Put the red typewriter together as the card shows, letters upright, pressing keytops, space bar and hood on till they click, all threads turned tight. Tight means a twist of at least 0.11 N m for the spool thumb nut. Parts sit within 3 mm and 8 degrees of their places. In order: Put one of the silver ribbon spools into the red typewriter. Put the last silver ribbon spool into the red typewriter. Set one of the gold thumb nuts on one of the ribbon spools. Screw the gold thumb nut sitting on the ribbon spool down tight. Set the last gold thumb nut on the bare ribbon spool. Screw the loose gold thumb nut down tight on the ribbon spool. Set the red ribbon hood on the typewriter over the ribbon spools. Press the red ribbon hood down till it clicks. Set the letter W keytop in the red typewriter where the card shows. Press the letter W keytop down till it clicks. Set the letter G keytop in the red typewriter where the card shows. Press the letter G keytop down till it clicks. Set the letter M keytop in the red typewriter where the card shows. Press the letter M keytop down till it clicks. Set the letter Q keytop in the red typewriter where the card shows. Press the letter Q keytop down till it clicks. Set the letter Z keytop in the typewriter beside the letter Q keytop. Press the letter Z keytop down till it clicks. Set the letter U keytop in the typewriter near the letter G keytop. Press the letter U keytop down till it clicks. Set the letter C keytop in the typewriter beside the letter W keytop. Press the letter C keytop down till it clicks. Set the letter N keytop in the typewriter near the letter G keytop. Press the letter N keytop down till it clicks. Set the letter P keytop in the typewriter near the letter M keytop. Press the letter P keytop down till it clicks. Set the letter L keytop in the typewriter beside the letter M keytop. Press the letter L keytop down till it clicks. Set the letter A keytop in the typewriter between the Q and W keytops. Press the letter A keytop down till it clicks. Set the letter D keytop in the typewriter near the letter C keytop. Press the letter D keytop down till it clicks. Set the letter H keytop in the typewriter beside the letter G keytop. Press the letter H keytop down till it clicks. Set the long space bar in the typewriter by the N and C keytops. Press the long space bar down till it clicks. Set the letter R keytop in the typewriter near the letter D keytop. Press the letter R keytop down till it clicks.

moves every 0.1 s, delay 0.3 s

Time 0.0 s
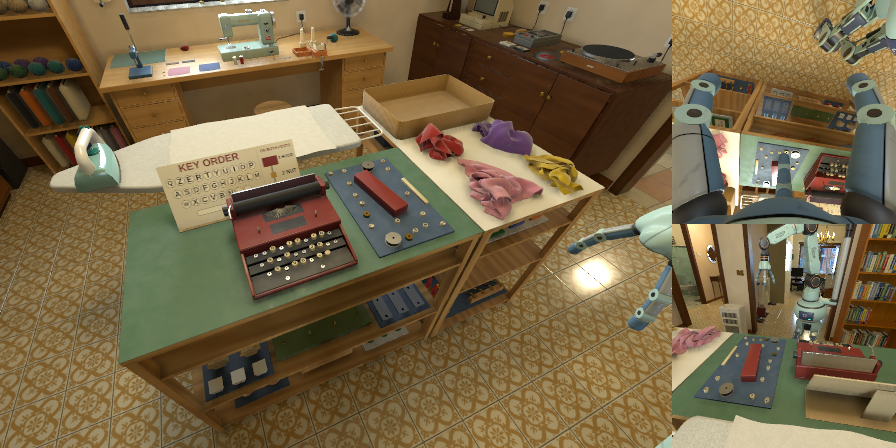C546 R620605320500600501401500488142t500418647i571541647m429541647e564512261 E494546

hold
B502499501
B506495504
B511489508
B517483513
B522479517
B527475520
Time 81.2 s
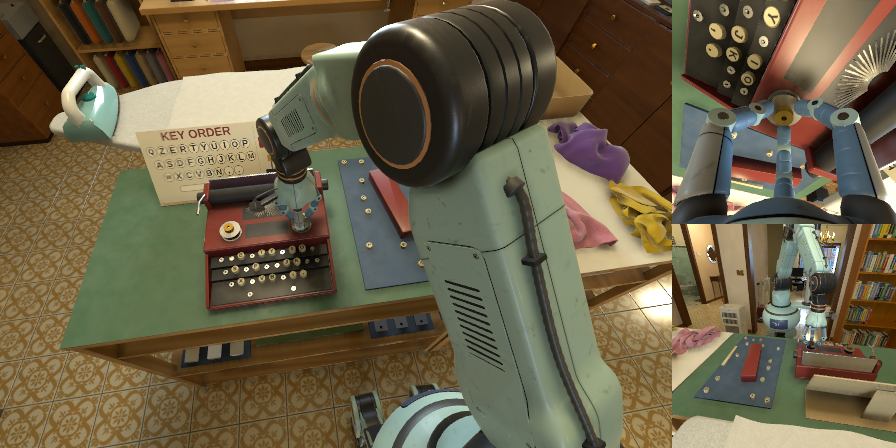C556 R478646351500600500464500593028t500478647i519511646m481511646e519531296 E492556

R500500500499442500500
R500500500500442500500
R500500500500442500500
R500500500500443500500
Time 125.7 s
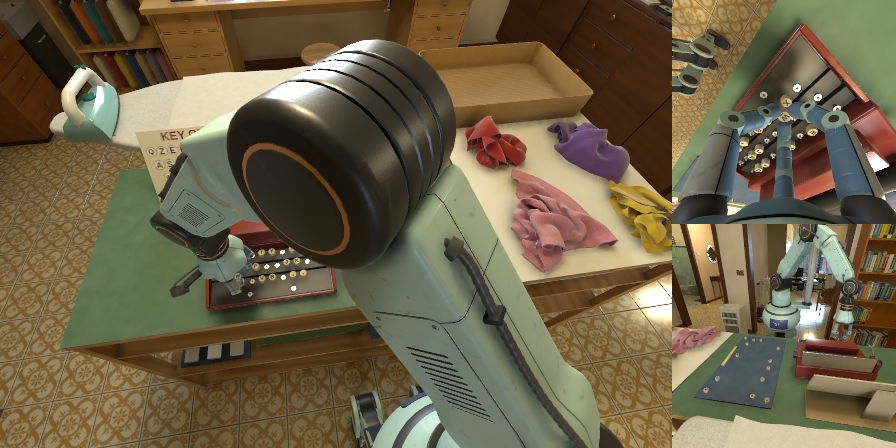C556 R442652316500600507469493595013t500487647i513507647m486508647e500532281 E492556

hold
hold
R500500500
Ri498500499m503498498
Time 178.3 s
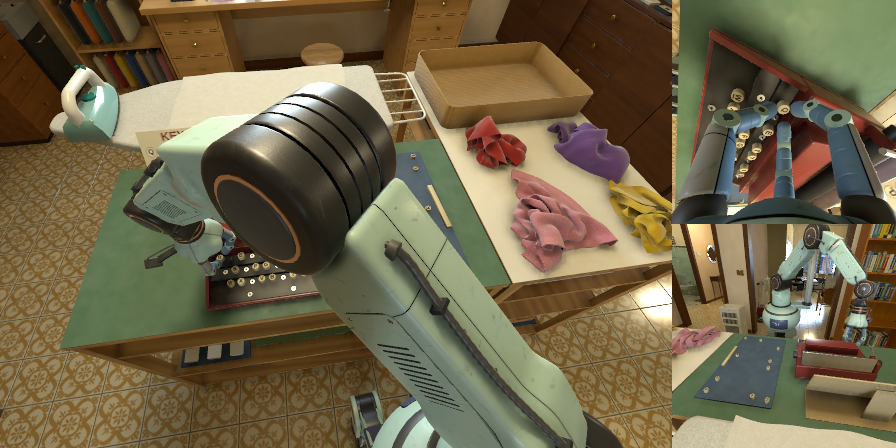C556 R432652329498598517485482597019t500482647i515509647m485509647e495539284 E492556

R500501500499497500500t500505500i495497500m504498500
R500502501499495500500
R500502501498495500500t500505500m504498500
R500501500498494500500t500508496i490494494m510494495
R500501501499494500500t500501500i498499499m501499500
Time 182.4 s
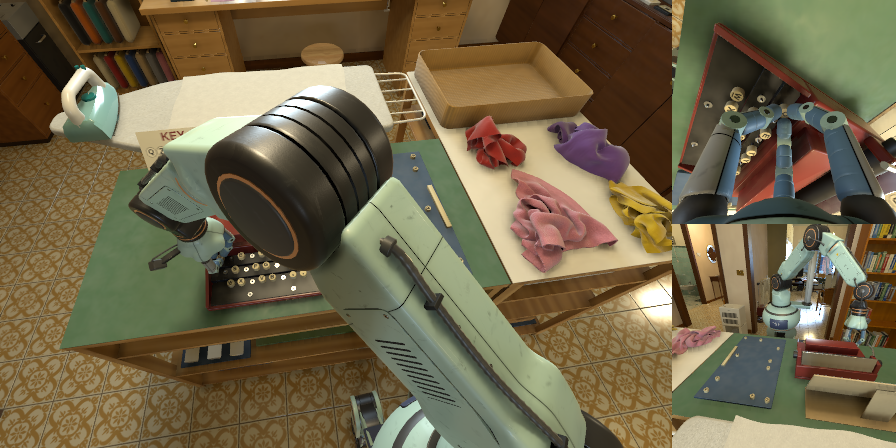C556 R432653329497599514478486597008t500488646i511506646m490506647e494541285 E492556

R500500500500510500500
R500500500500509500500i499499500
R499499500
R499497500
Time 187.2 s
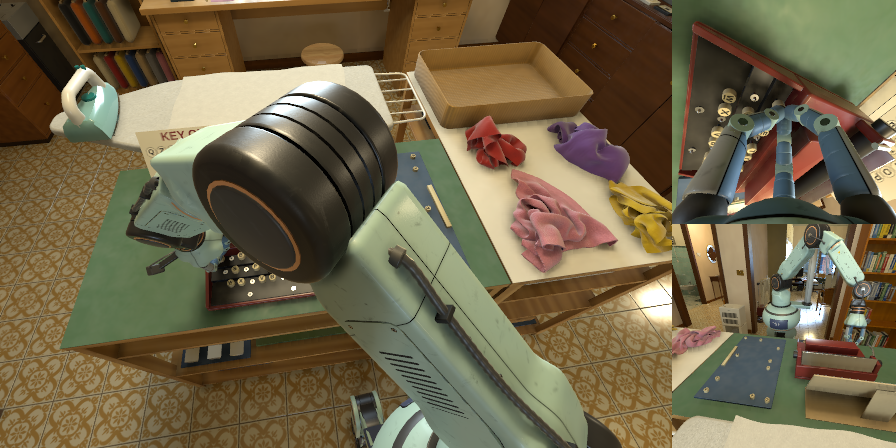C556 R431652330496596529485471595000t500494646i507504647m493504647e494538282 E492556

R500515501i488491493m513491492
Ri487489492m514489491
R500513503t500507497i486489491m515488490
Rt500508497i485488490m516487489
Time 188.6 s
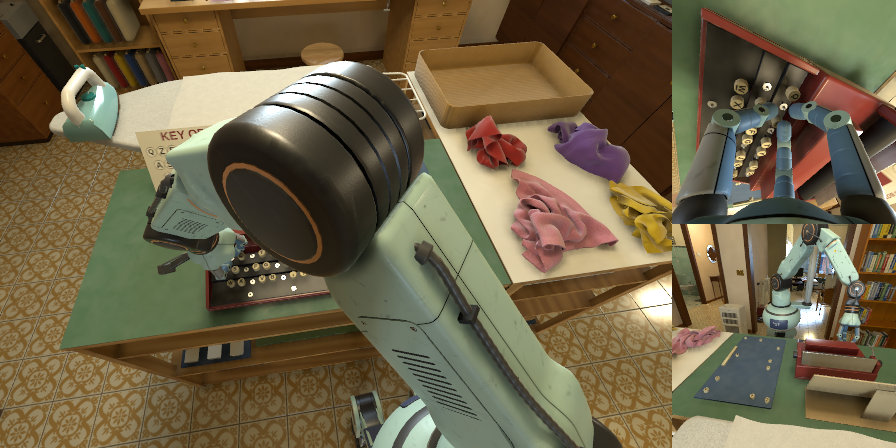C556 R443652328496596527502473596022t500479646i516509646m484509646e501532281 E492556

R560500492496523504500
R562500493495524504500
R561500495495524504500
R561500497496525503500
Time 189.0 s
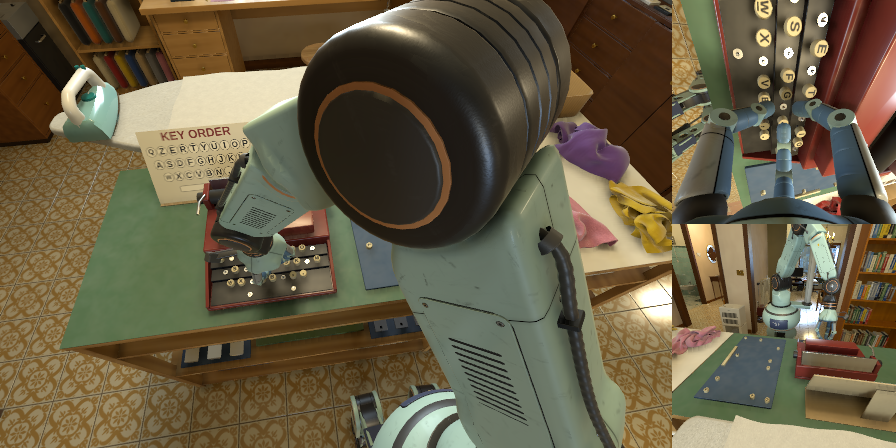C556 R470652324496597522537481591024t500480647i517510646m483509646e516522280 E492556

R560500498496524503500
R561500499495524503500
R561500502496524502500
R561500504496524501500
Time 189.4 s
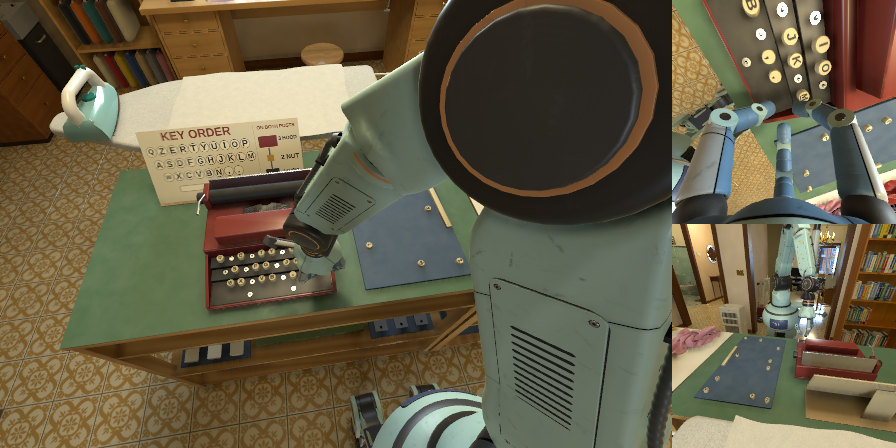C556 R497652323496599517568490572024t500480647i517510646m483509646e530516279 E492556

R562500506496524501500
R561500508496524501500
R561500510496524501500
R560500512496524501500
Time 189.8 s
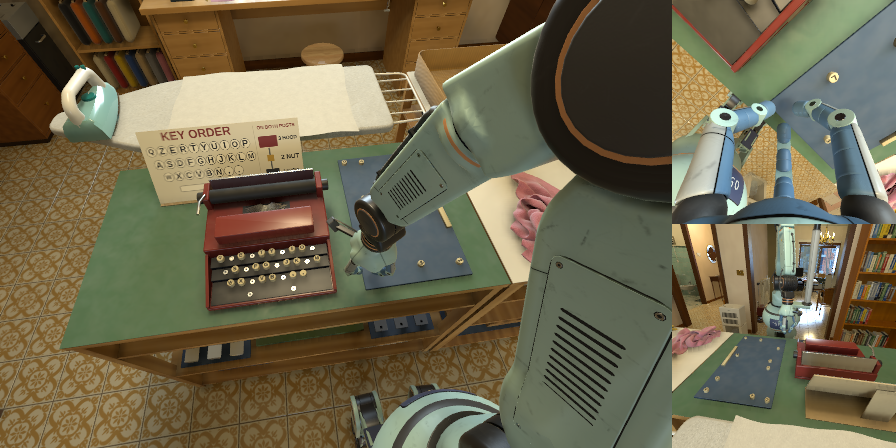C556 R524652324498599511590497543024t500480647i517510646m483510646e541513279 E492556

R560500513496524500500
R560500514496524500500
R559502515496524499500
R555504515497522499500
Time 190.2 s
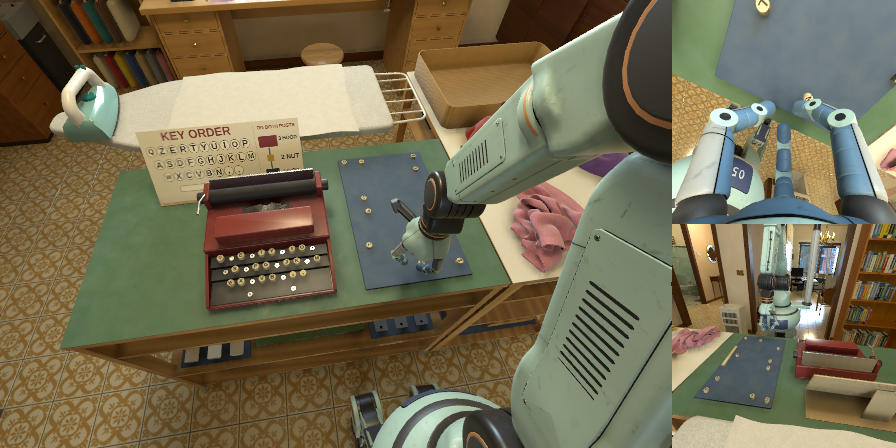C556 R550652329498600506600502507024t500480647i517510646m483510646e551514282 E492556

R542513511497519499500
R527520507497515499500
R513519505499509499500
R504514502500504499500
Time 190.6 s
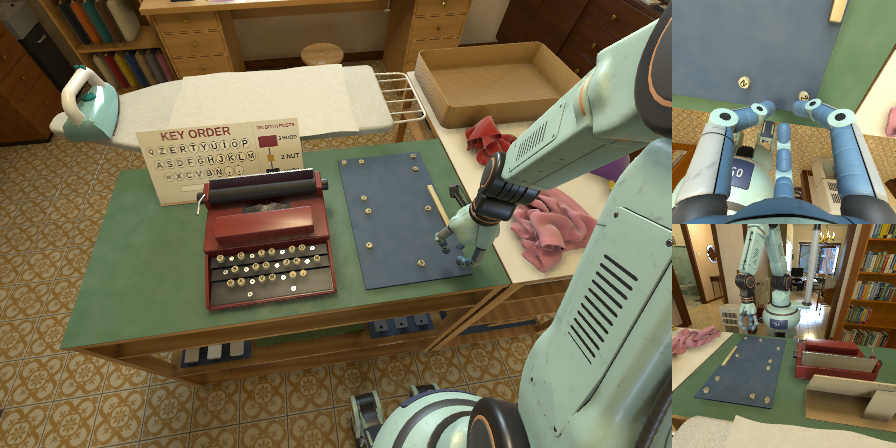C556 R573654335498600501596502474024t500480647i517510646m483510646e560519289 E492556

R500507500500502499500
hold
R500501500
hold
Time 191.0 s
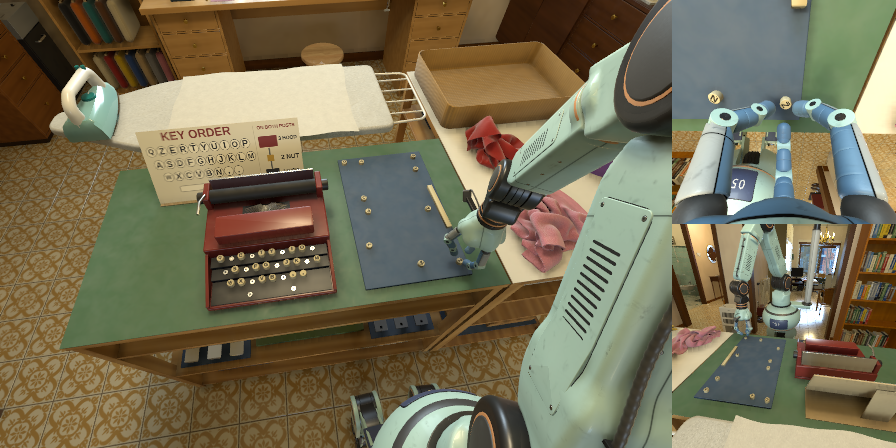C556 R577660336499600500594501465024t500480647i517510646m483510646e563523295 E492556

hold
hold
R500505500500499500500
R501510501
R501511501
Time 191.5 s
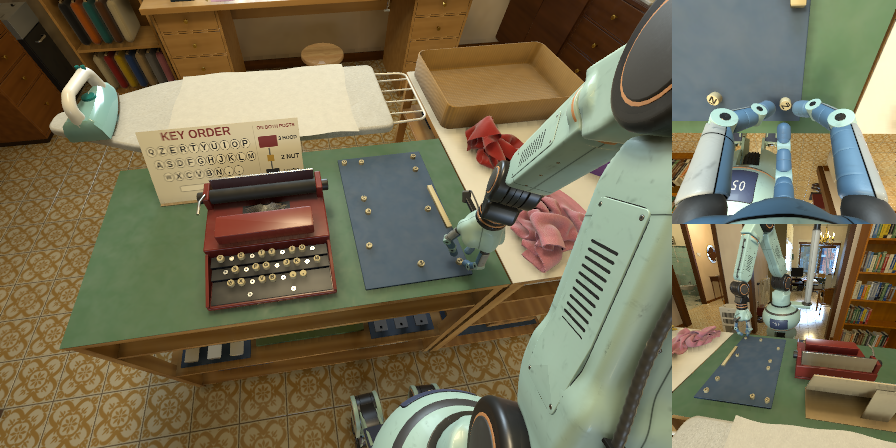C556 R577661336500600500594500465024t500480647i517510646m483510646e563523295 E492556

R501510500500499500500
R501508500
R501506500
hold
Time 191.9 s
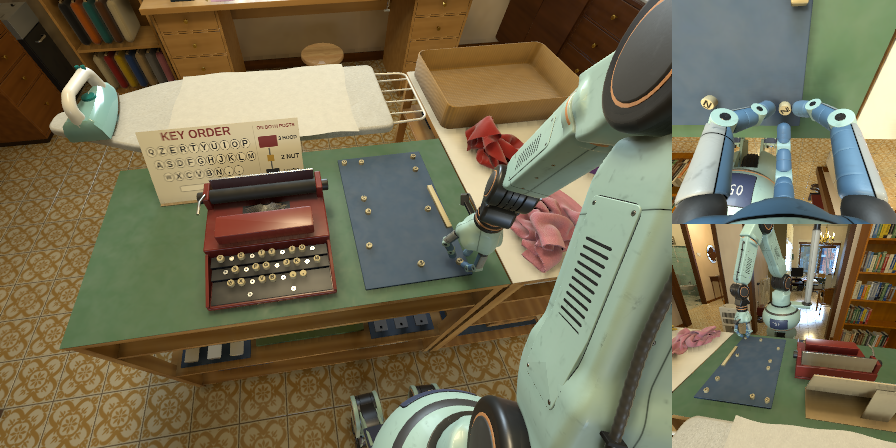C556 R577665336500600500594500466024t500480647i517510646m483510646e564526298 E492556

R500501500
hold
hold
Rt500505500i496498500m504498500
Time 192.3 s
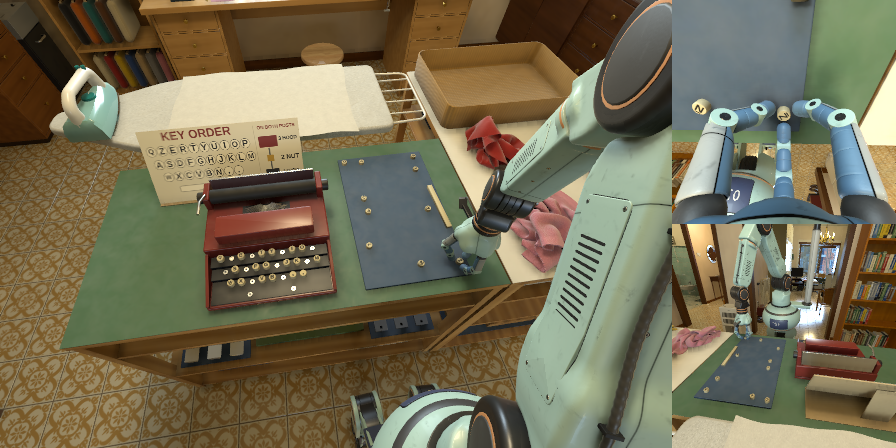C556 R577667336500600500594500466024t500480647i517510646m483510646e564527299 E492556

R500500500500499500500
R500500500500500500500t500505500i496498500m504498500
Rt500505500i496498500m504498500
Rt500505500i496498500m504497500
Rt500502499i499499499m502499499
Ri498499498m503498498
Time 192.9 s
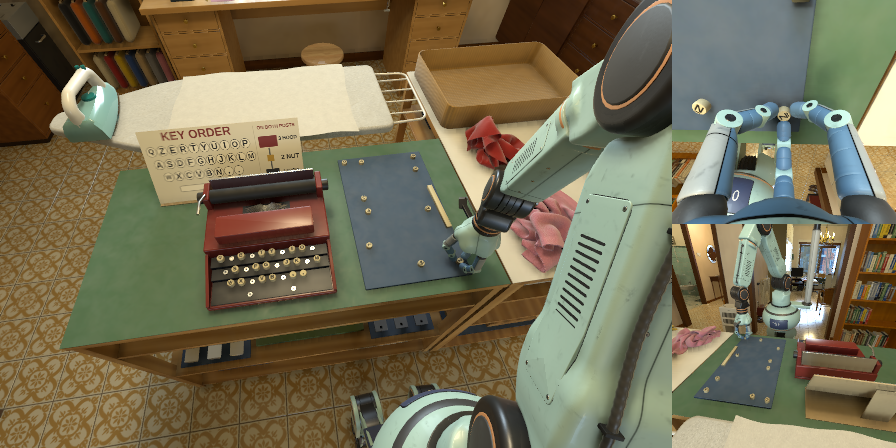C556 R577667336500600500594500466015t500485647i514508647m486508647e564527299 E492556

hold
hold
Rm502499499
hold
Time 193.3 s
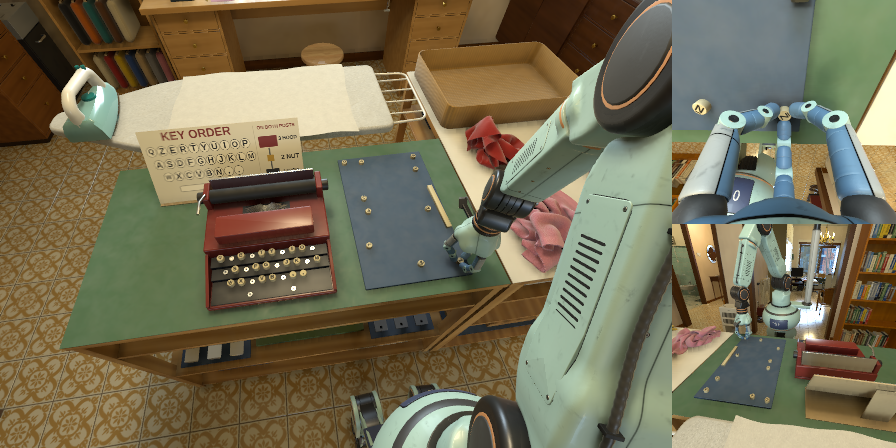C556 R577667336500600500594500466014t500486647i513508646m487508647e564527299 E492556

Rt500501500i499500500m501500500
R500500500500499500500t500499500i501501500m499500500
R500500500500500500500t500496500i503502500m497501500
R500499500m497501500
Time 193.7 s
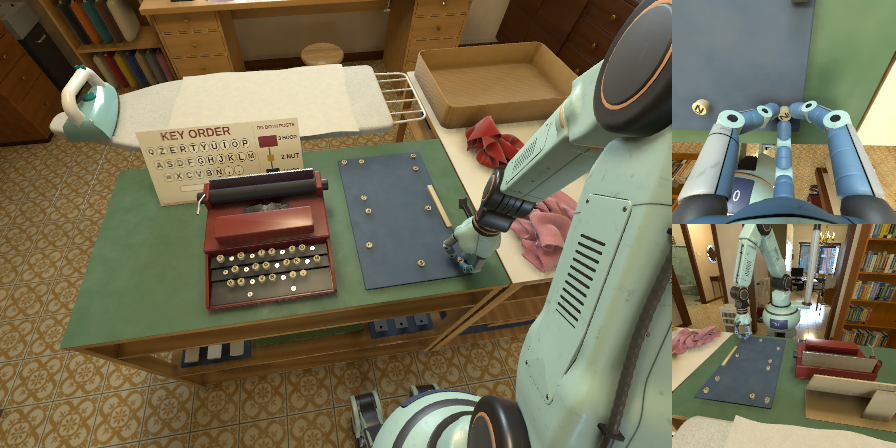C556 R577667336500600500594500466014t500486647i513508646m487508647e564527299 E492556

Rt500497500i502501500
Rm499501500
hold
hold
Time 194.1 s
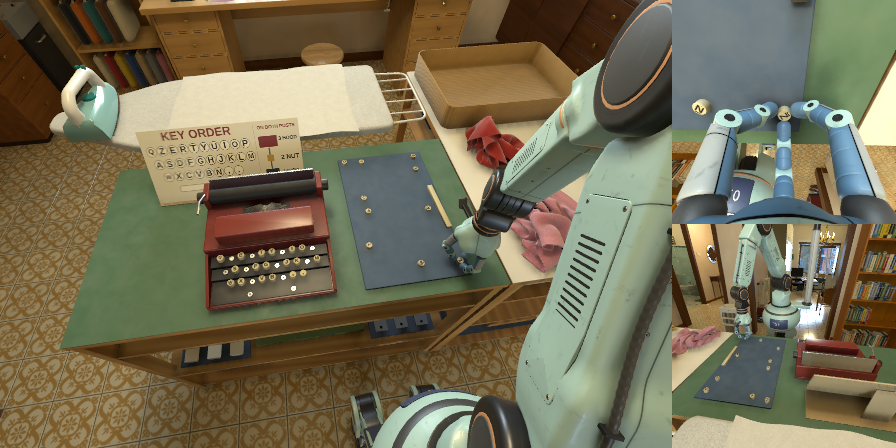C556 R577667336500600500594500466020t500482647i516509646m485509647e564527299 E492556

Rt500506499i496498500m505497499
R500500500500499500500
R500500500500500500500t500505500i496498500m505497500
Rt500500501i498499500m500500501
Rt500501500i498498499m502499499
R500500500t500501499
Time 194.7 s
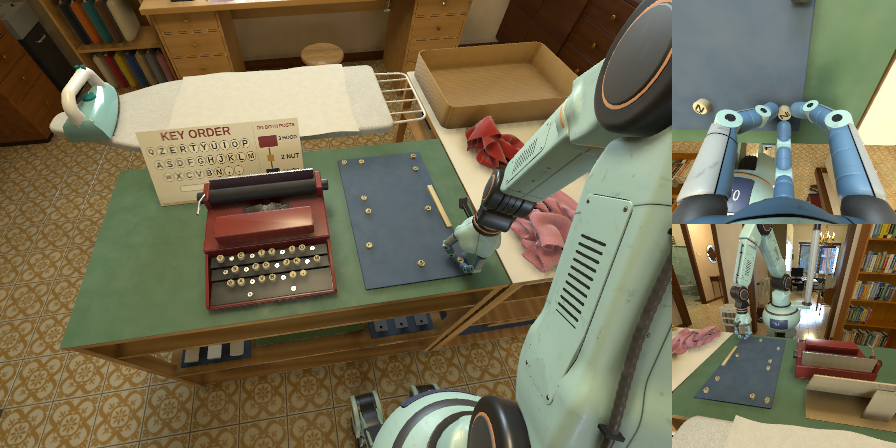C556 R577667336500600500594500467014t500486646i514508647m487507647e564527299 E492556

hold
Ri498499499
Ri498500499
Rm501499499
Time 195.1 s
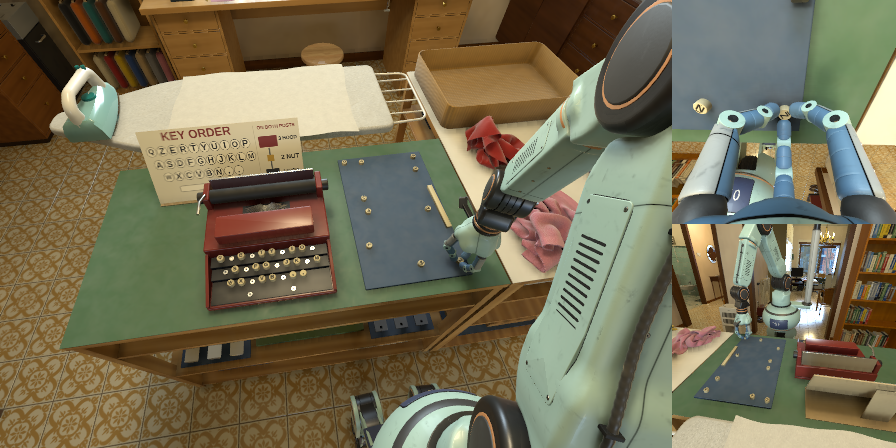C556 R577666336500600500594500466013t500486647i514508647m488507647e564526299 E492556

hold
R500497500
R500492500500499500500i499499499
R500485500500494500500
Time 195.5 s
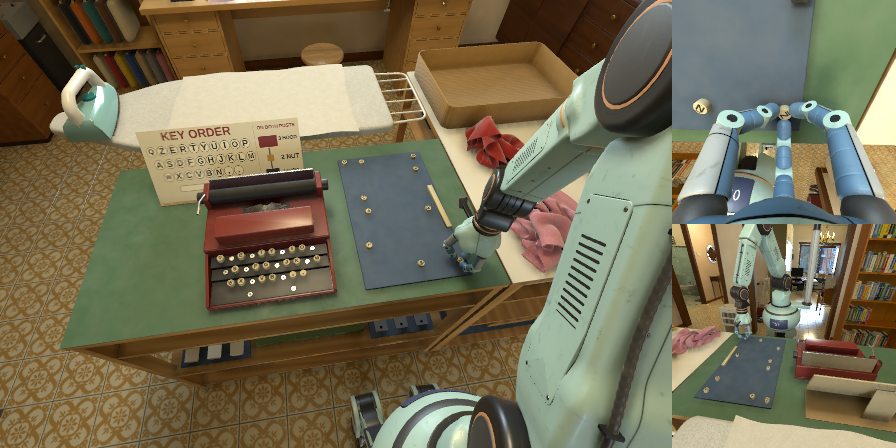C556 R577666336500600500594500466013t500486647i513508647m487507647e564526299 E492556

R498479499500488500500
R493474498501481500500
R486471497501474500500
R478473494501471500500
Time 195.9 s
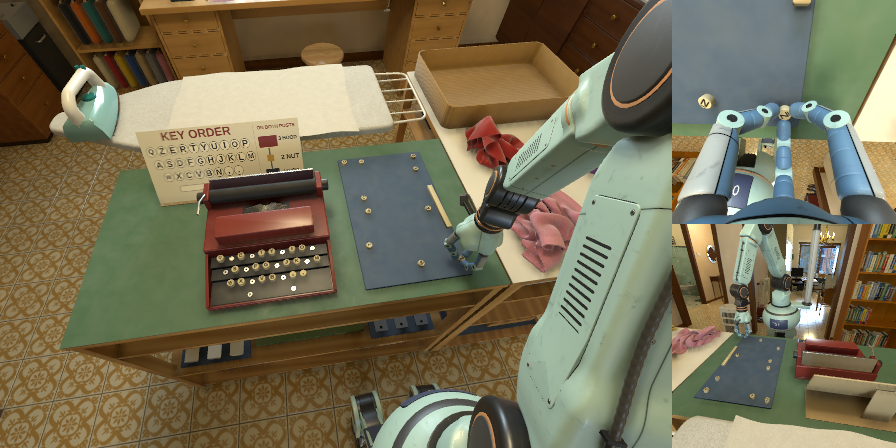C556 R577662336500600500596500472014t500486647i514508646m487507646e563523295 E492556

R471479492501470500500
R467485491501470500500
R465491492501470500500
R463496492501470499500
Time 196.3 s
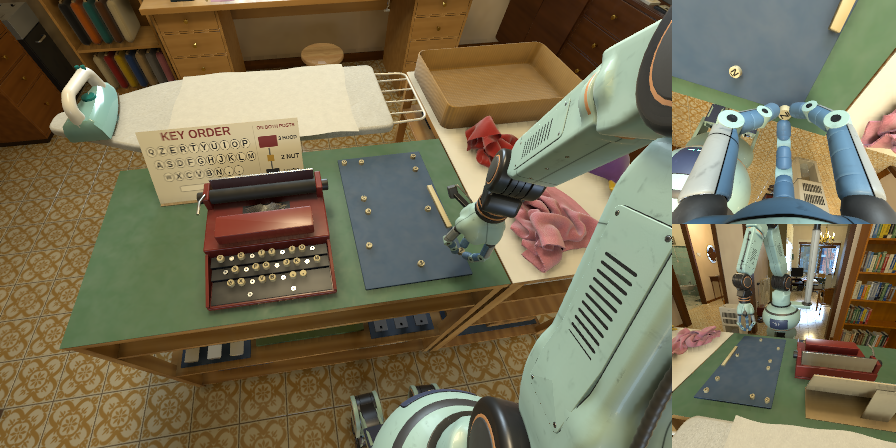C556 R570650334500600502599500511014t500486647i514508646m487507646e557515284 E492556

R463498491501470499500
R463499491501470500500
R463500492501470500500
R463500493501471499500
